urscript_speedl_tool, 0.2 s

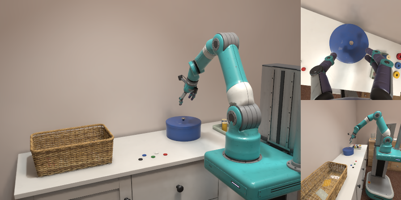R 180 371 1525, -16 84 51, 76 -23 61, 64, tips 0 -40 123, 10 39 123, -10 39 123. Camera 593, -1 23 97, 100 3 0

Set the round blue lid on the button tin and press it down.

halt
